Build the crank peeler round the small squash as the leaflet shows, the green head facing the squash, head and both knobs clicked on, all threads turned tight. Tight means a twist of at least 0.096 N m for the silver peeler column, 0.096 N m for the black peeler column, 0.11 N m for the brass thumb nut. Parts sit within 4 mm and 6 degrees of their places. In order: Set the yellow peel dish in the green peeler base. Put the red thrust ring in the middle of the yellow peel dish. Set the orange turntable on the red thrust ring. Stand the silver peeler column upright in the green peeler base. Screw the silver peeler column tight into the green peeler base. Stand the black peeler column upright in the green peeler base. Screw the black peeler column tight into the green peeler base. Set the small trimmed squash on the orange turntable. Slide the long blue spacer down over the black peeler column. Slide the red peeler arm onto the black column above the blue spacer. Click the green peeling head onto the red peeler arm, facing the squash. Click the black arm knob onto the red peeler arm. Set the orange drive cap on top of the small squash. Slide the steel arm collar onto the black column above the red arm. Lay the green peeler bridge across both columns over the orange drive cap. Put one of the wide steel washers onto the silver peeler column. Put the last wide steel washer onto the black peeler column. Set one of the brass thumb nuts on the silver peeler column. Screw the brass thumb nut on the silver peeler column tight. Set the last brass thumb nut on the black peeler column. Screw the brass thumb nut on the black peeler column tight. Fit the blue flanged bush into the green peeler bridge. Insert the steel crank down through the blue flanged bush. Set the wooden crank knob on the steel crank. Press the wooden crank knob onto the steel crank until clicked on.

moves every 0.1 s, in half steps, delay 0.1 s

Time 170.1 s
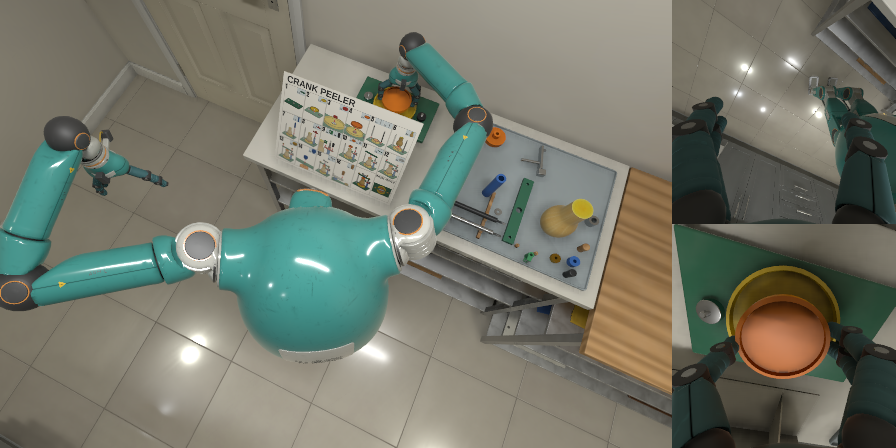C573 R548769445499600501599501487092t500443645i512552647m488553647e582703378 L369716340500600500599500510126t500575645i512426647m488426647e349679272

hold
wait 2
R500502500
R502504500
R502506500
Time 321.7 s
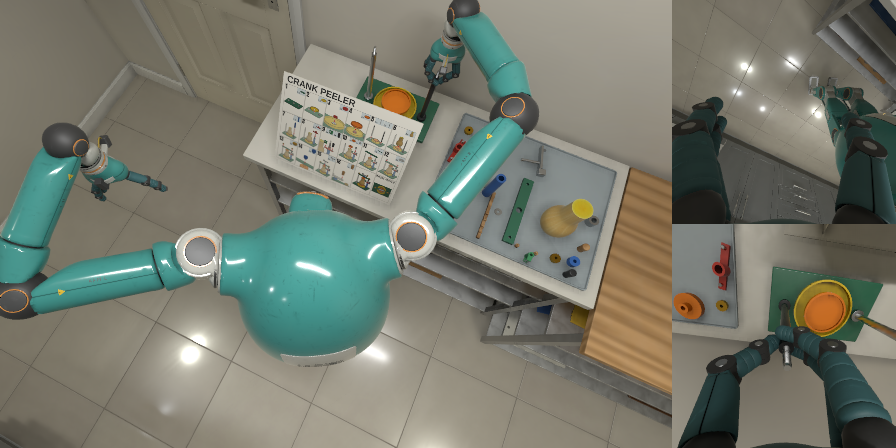C573 R571731434501600500403500523001t500487644i512499644m488511646e589669362 L369716336500600500599500511126t500575645i512426647m488426647e350679268

Rt500496500i500504500m500504500
Rt500487501i500523502m500512500
Rt500480501i500535502m500523499
Rt500474501i500547501m500529499
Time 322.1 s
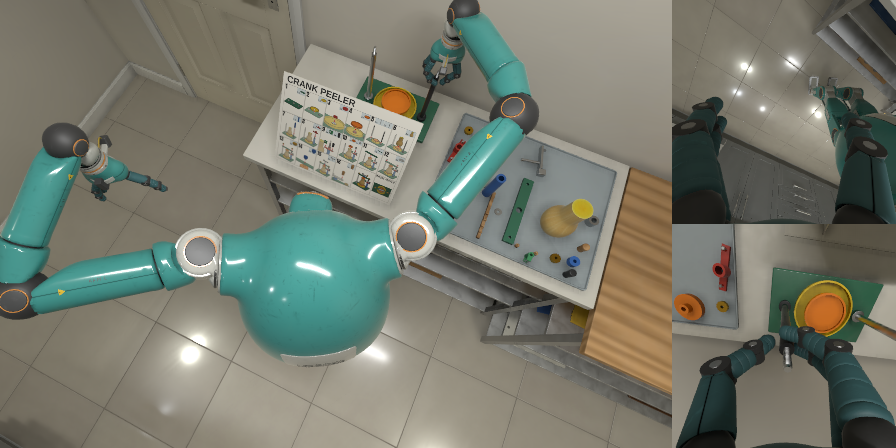C573 R571731434501600500403500523018t500479645i512509644m488519646e589669362 L369716336500600500599500511126t500575645i512426647m488426647e350679268

Rt500472501i500539500m500528500
Rt500482500i500521500m500517500
Rt500492500i500507501
Ri500499501m500502500
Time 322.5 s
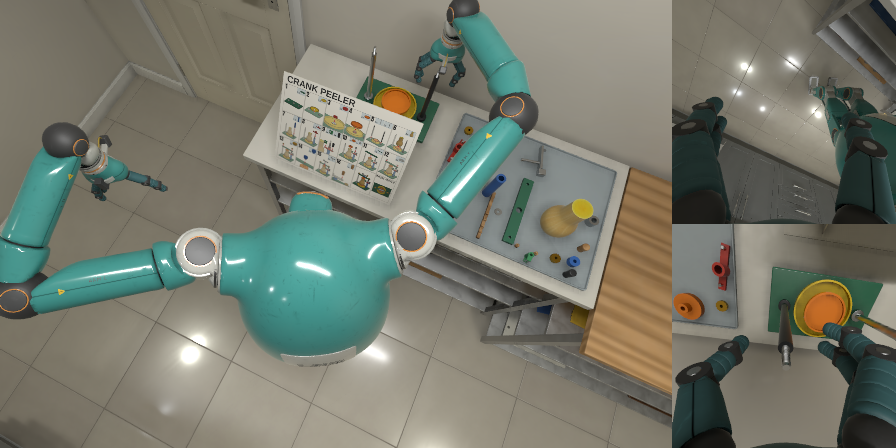C573 R571731434500600500403500523083t500450646i512550646m488548646e589669362 L369716336500600500599500511126t500575645i512426647m488426647e350679268

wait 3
R500498500
R500478500
R500452498
R508434486500496500500
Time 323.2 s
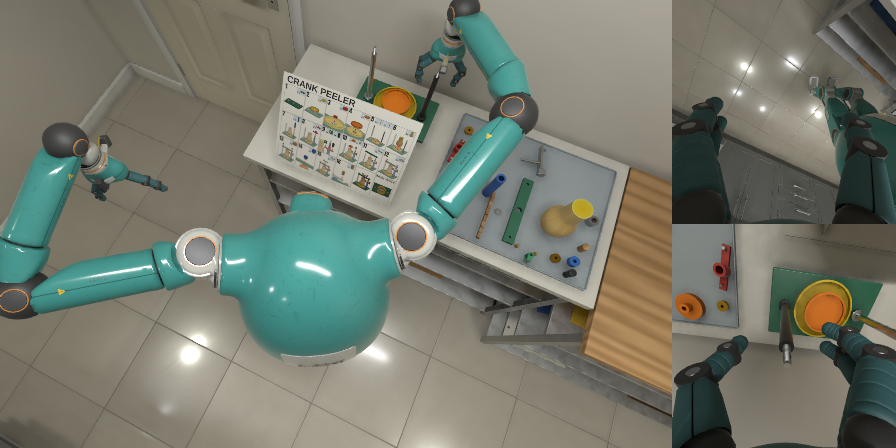C573 R571729435501600500403500523082t500450646i512549646m488549646e589669362 L369716336500600500599500511126t500575645i512426647m488426647e350679268

R520428468500490500500
R538450442500480500500
R552482420500472500500
R558498408500470500500
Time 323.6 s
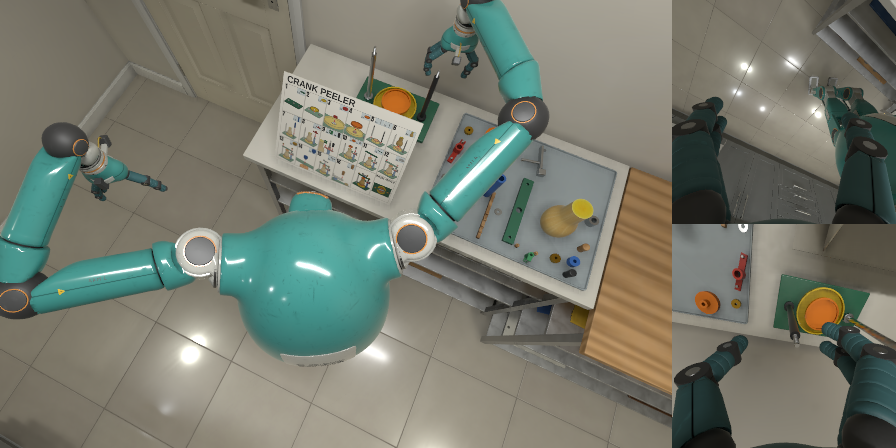C573 R577715425500600501401500512082t500450646i512549646m488549646e598665350 L369716336500600500599500511126t500575645i512426647m488426647e350679268

R558500406500470500500
R556500408498468500500
R556500410498468500500
R560502412498470500500
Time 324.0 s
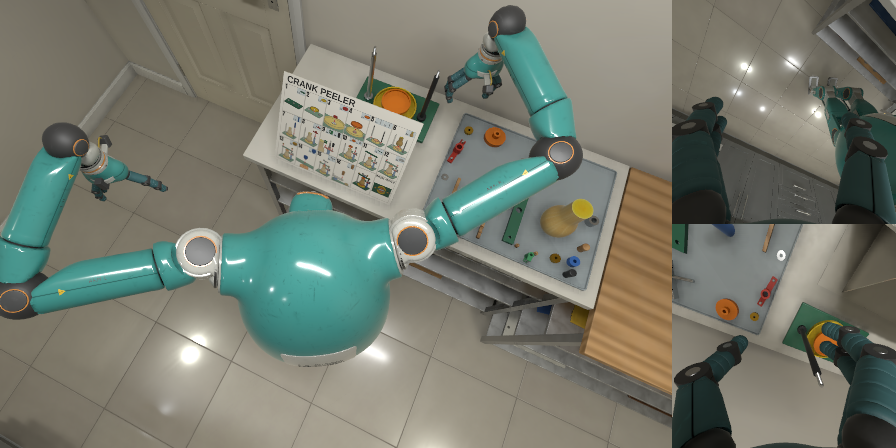C573 R588715407500600501400500492082t500450646i512549646m488549646e608670336 L369716336500600500599500511126t500575645i512426647m488426647e350679268

R564504412498470500500
R564506416500468500500
R568510418500468500500e526552422
R572514422498468500500
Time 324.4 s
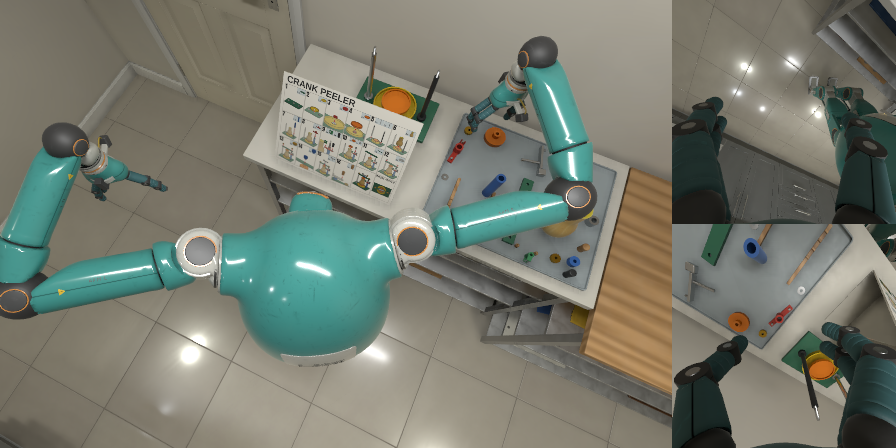C573 R602716388500600501405500468082t500450646i512549646m488549646e617679317 L369716336500600500599500511126t500575645i512426647m488426647e350679268

R574518426498466500500
R578522430500468498500e502522428
R582522434500468500500e496504426
R584524438500468500500e492494434
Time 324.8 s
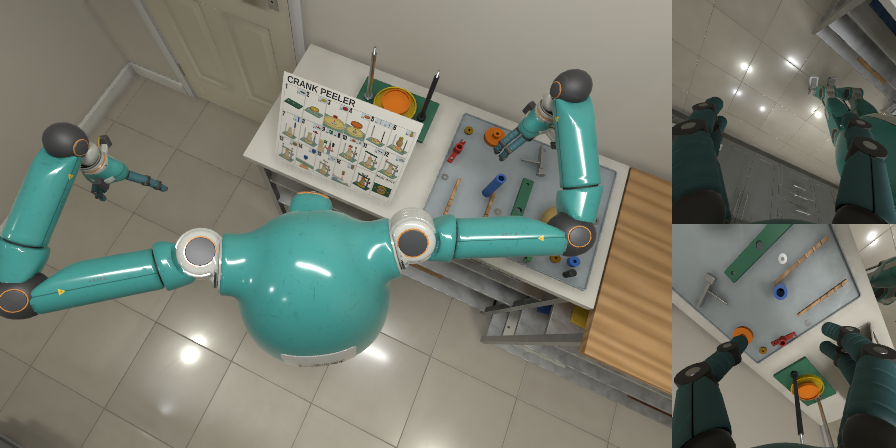C573 R618720372500600501416500446082t500450646i512549646m488549646e620688301 L369716336500600500599500511126t500575645i512426647m488426647e350679268

R586528442500468500500e488484442
R588532446500468498500e486476454
R590532450500468498500
R590532452500468498500
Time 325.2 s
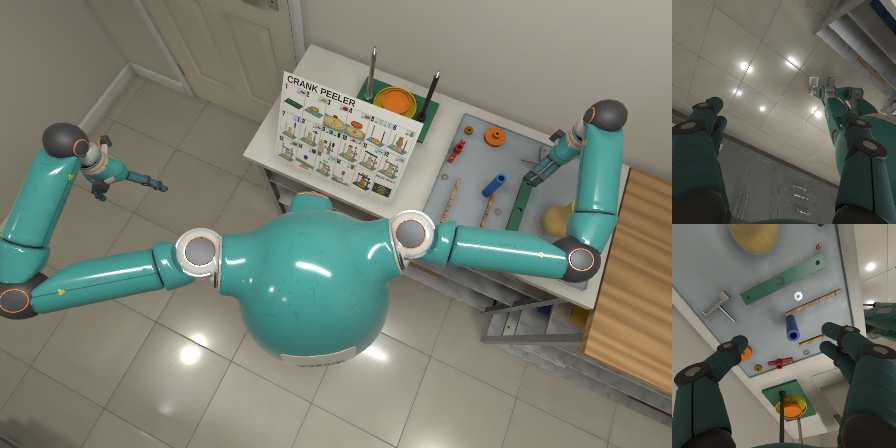C573 R640726357500600500433500426082t500450646i512549646m488549646e617685287 L369716336500600500599500511126t500575645i512426647m488426647e350679268

R590534452500468498500
R586532452500470498500
R578528456502472498500
R568524464502476498500e504510504
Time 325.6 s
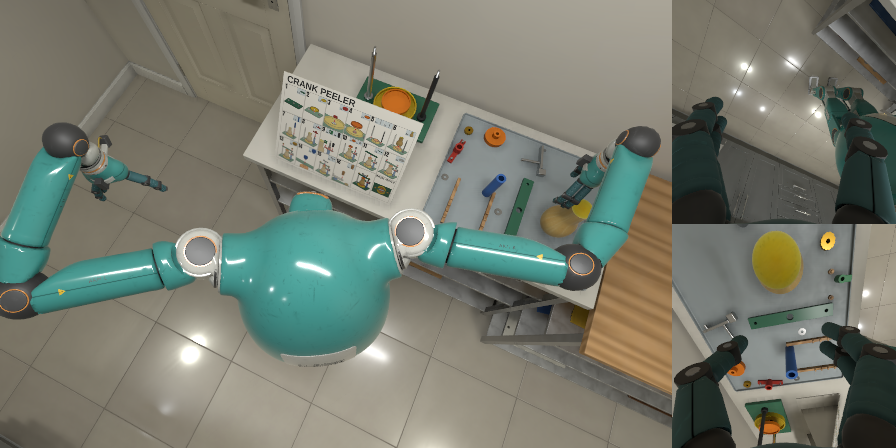C573 R656733348500600500449500414082t500450646i512549646m488549646e616685286 L369716336500600500599500511126t500575645i512426647m488426647e350679268

R554520470500480498500e506508510
R538514480500486498500e504504508
R524510488500492498500
R514504492500494500500
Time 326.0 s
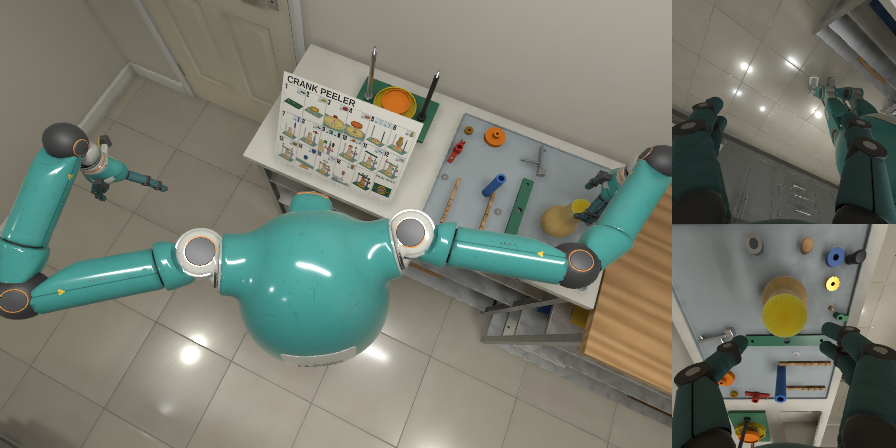C573 R669737341500600500463500407082t500450646i512549646m488549646e617687287 L369716336500600500599500511126t500575645i512426647m488426647e350679268

R508504494
R504502498
R502500500
hold
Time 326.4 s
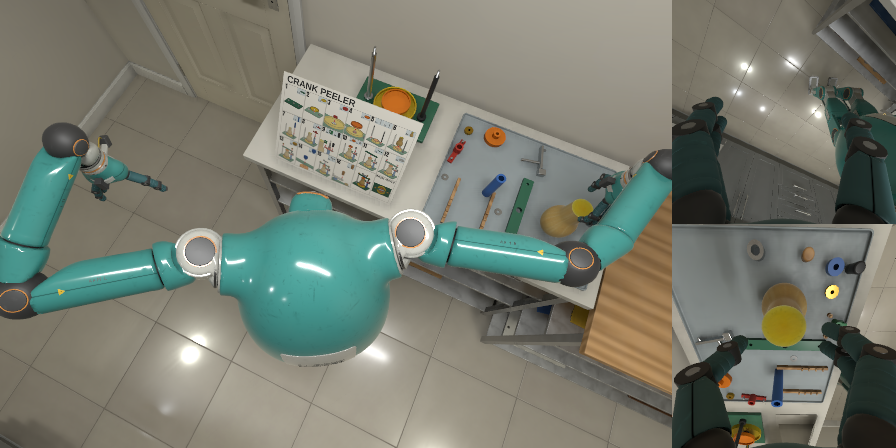C573 R671738339500600500465500406082t500450646i512549646m488549646e617687288 L369716336500600500599500511126t500575645i512426647m488426647e350679268

hold
hold
R502518500500498500500
R504534500
R504542500500498500500
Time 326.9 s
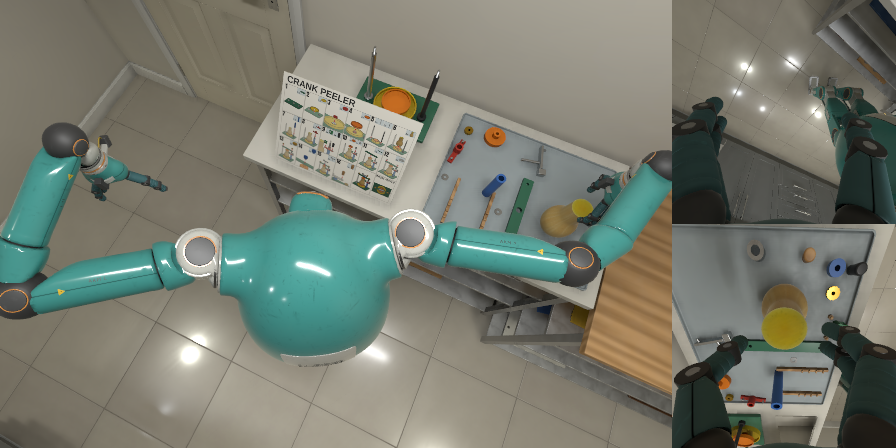C573 R671740339500600500466500406082t500450646i512549646m488549646e617687288 L369716336500600500599500511126t500575645i512426647m488426647e350679268

R502542500
R500540500
R500538500e502514498
R500530500
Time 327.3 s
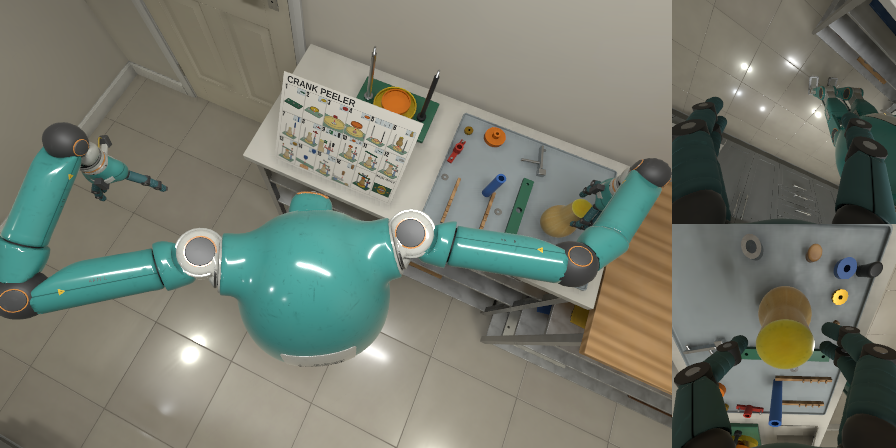C573 R672749339500600500467500406082t500450646i512549646m488549646e618688288 L369716336500600500599500511126t500575645i512426647m488426647e350679268

R500522500
hold
R500502500
hold
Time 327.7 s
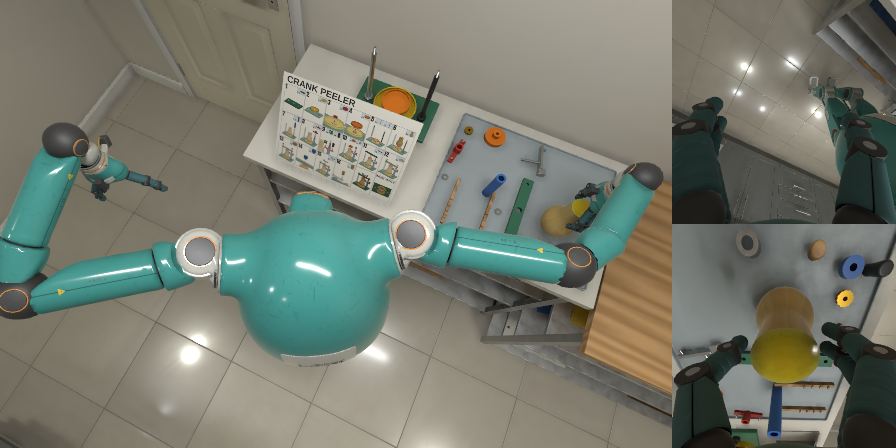C573 R672753339500600500467500406082t500450646i512549646m488549646e618690288 L369716336500600500599500511126t500575645i512426647m488426647e350679268

hold
Rt500505499i500495500m500494500
hold
Rt500504500i500495500
Rt500502500i500495500m500495500
Rt500502500i500495500m500495500
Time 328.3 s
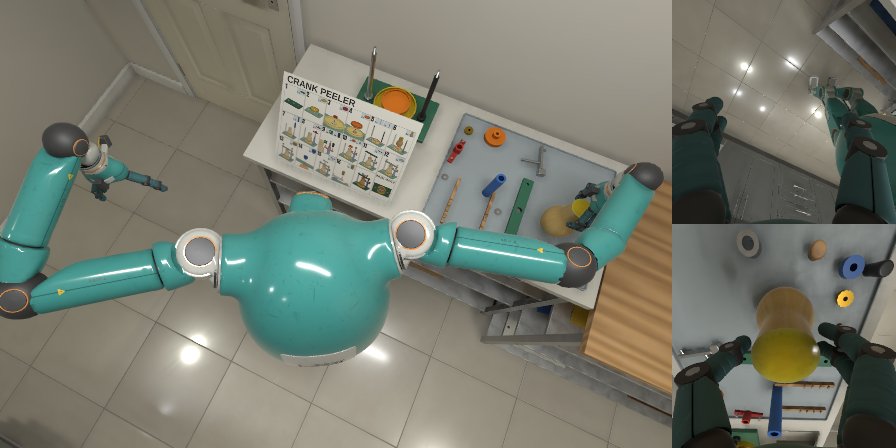C573 R672753339500600500467500406073t500454645i512545646m488544646e618690288 L369716336500600500599500511126t500575645i512426647m488426647e350679268

Rt500502500i500495500m500495500
Rt500505500i500495500m500495500
Rt500505500i500495500m500495500
Rt500505500i500495500m500495500
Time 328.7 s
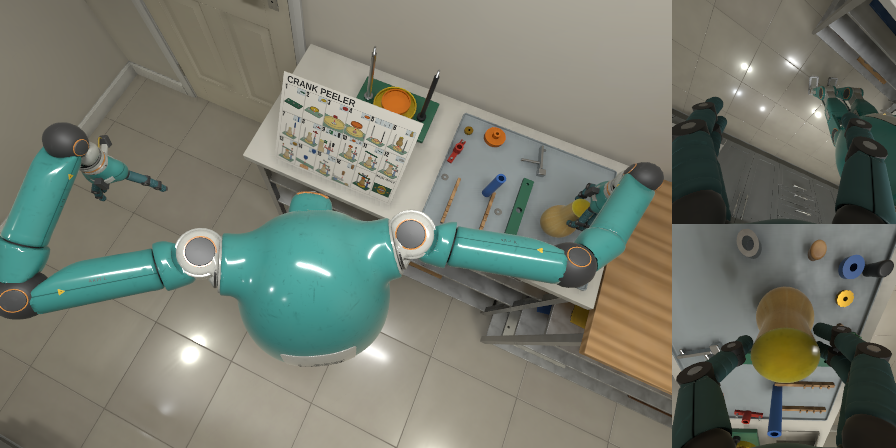C573 R672753339500600500467500406065t500457645i512539646m488538646e618690288 L369716336500600500599500511126t500575645i512426647m488426647e350679268

Rt500505500i500495500m500500501
Rt500505500i500499500m500501500
Rt500505500i500501500
Ri500496500m500496500
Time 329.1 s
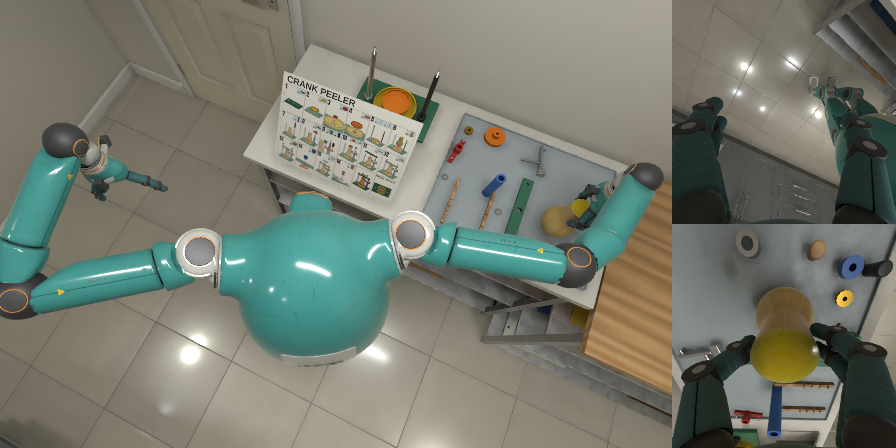C573 R672753339500600500467500406057t500463645i512536647m488538647e618690288 L369716336500600500599500511126t500575645i512426647m488426647e350679268

Rt500511498i500488498m500488498
Rt500519496i500481497m500482497
Rt500521494i500481496m500481496
R500486502t500523494i500481496m500481496
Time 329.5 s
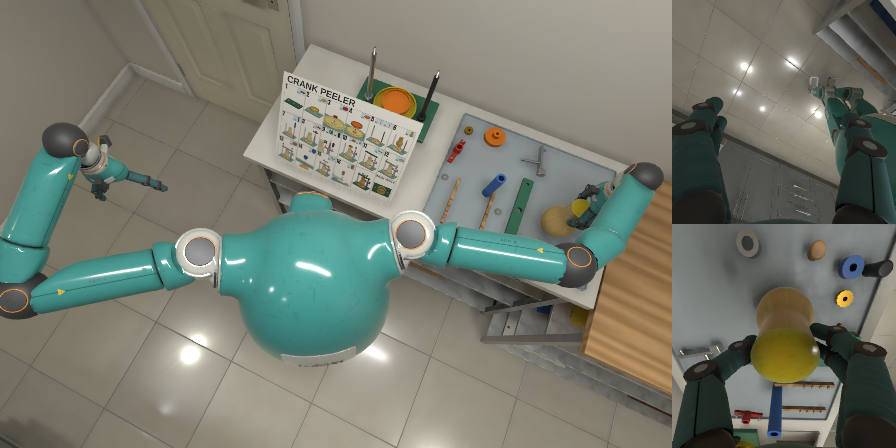C573 R672753339500600500467500406054t500464645i512535646m488536646e618690288 L369716336500600500599500511126t500575645i512426647m488426647e350679268

R498462502i500481496
R488432500500496500500
R470406496500490500500e492486482
R454398494500486500500
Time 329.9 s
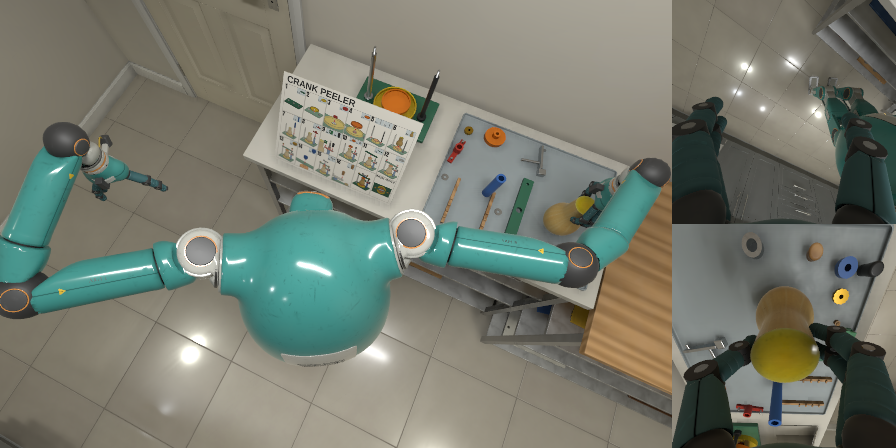C573 R671746340500600500468500405053t500465645i512535646m488535646e617688287 L370716337500600500599500511126t500575645i512426647m488426647e350679268

R442402492500480500500e484470470
R434406496500478500500e478454468
R426412504500476500500e480458476
R418424518500474500500e482462486
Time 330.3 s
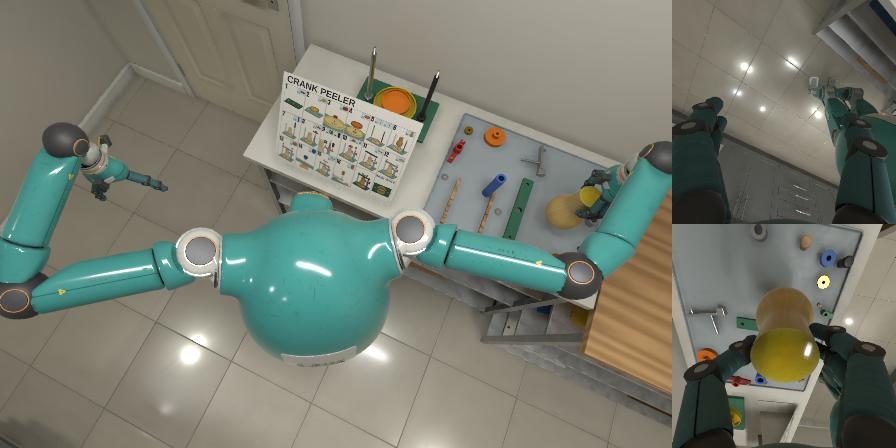C573 R659725338500600500481501402053t500465645i512535646m488535646e614682280 L369715336500600500599500511126t500575645i512426647m488426647e350679268

R412440532500474502500e490472498
R410456546498474502500e500486512
R410468556500472500500e508496524
R410478562500472502500
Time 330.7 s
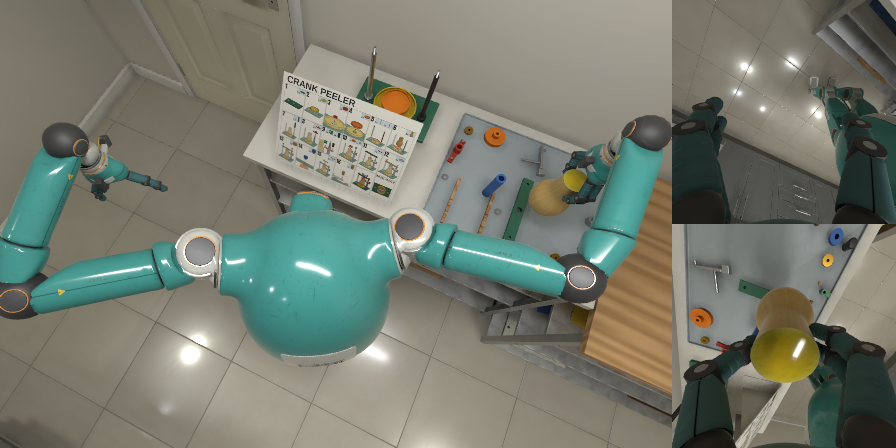C573 R641713345501600500500500400053t500465645i512535647m488535646e612676279 L369716336500600500599500511126t500575645i512426647m488426647e350679268

R412484566500474502500
R414490568500476500500
R414494572500476500500
R416496572500476502500
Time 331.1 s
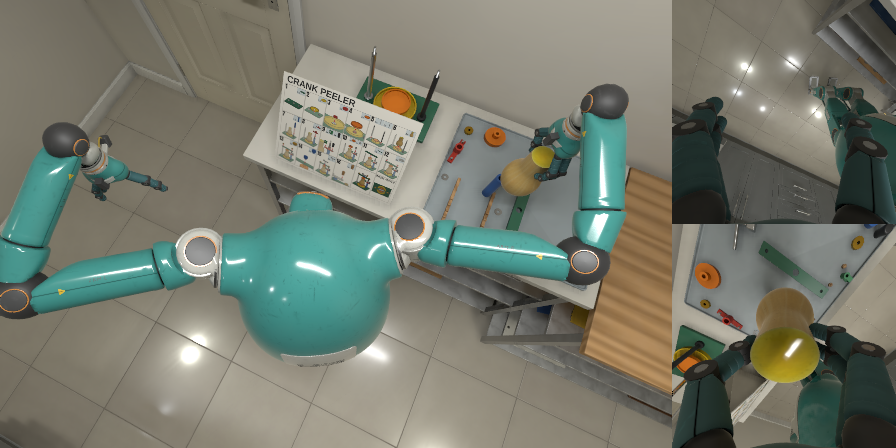C573 R621710359501600500520500402053t500465645i512535647m488535646e614675288 L369716336500600500599500511126t500575645i512426647m488426647e350679268

R416496572502476502500
R416496570502476500500
R416496570500478500500
R416496570500478500500
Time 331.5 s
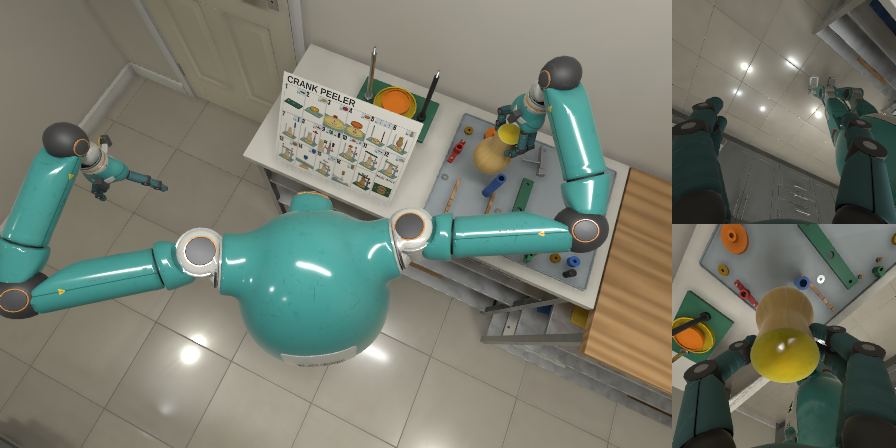C573 R603710375501600500538500407053t500465645i512535646m488535646e616675305 L369716336500600500599500511126t500575645i512426647m488426647e350679268

R416496570500476502500
R416494572500476502500
R416494572500478500500e474506598
R416496570502476500500e466498594
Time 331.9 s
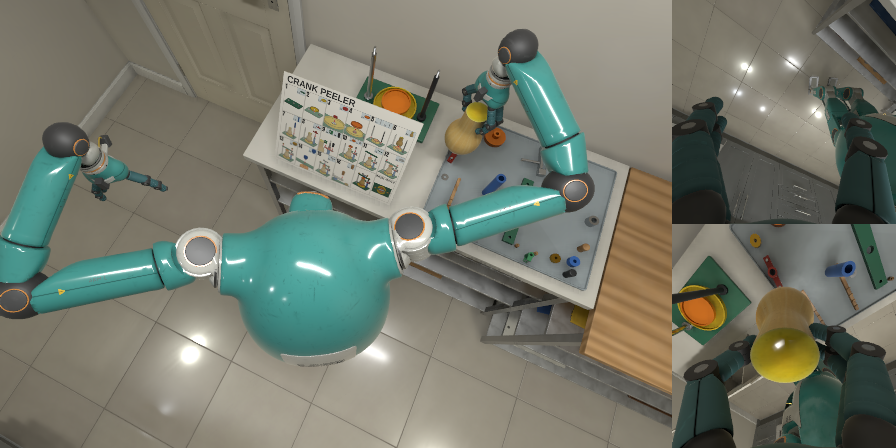C573 R585710391500600500553500415053t500465645i512535647m488535646e614677327 L369716336500600500599500511126t500575645i512426647m488426647e350679268

R418496572502476500500e458502594
R420504574500476500500e452502590
R424514578500476500500e446506588
R432518580502474500500
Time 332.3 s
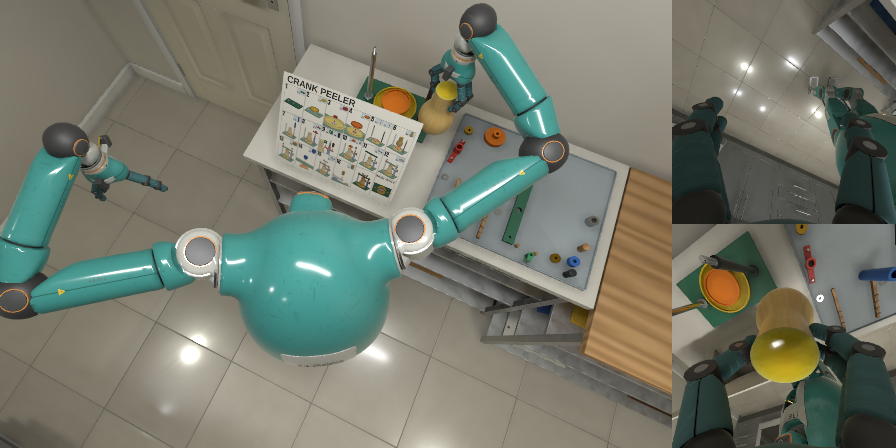C573 R566711407500600499568500426053t500465645i512535647m488535646e605677348 L369716336500600499599500511126t500575645i512426647m488426647e350679268

R438528582502474500500
R448540584502474500500
R458550584502472500500
R470554580502474500500
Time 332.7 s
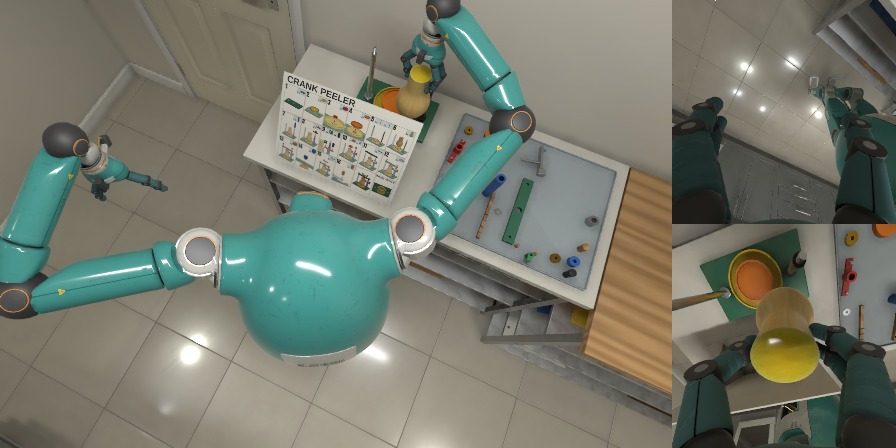C573 R553718425500600500581500441053t500465645i512535647m488535646e592681365 L369716336500600500599500511126t500575645i512426647m488426647e350679268

R480552570502478500500
R488548556502482500500
R494538544502486500500
R500524530502492500500
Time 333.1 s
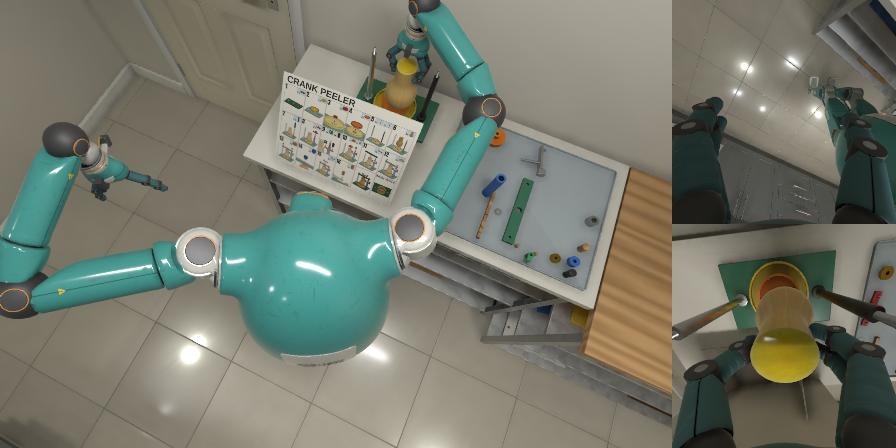C573 R547730440500600500590500456053t500465645i512535647m488535646e581687375 L369716337500600500599500511126t500575645i512426647m488426647e350679268

R502514518500496500500
R500506508500498500500
hold
R500496500
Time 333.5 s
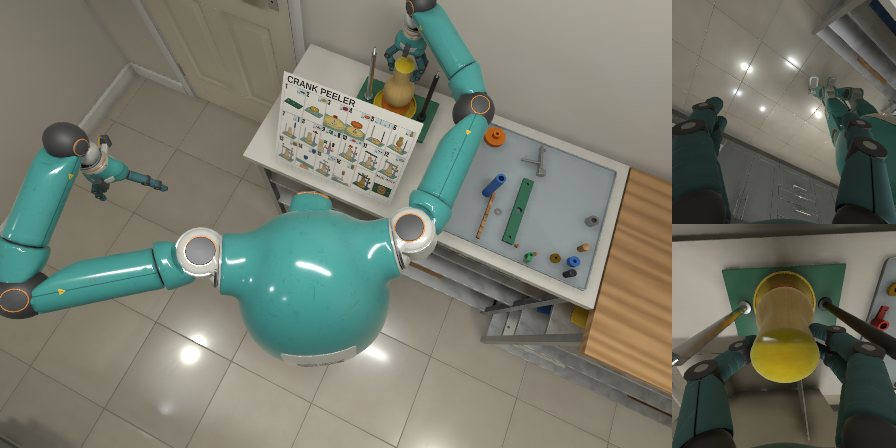C573 R547735445500600500592500460053t500465645i512535647m488535646e577689378 L369716337500600500599500511126t500575645i512426647m488426647e350679268

hold
hold
hold
hold
